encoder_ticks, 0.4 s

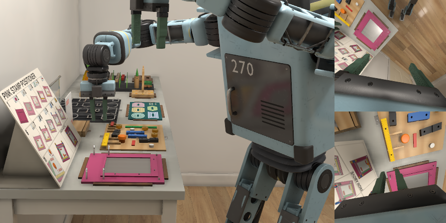R joints 83 72 -83 108 83 -82 -24, 401 -401 941, -3 2 -100, -87 49 4, 26. L joints 112 0 -67 76 95 -114 79, 430 -43 1228, 0 0 -100, 0 100 0, 110. Torso joints 498. Base. Camera 979 879 1325, -54 -81 -25, -84 55 4
2994,2868,1105,3276,2991,1115,1770,26,3324,2050,1281,2915,3126,750,2945,110,498,0,0,2048

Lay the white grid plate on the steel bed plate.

3017,2940,1135,3154,3039,1084,1574,26,3325,2050,1281,2914,3126,750,2945,110,498,0,0,2048
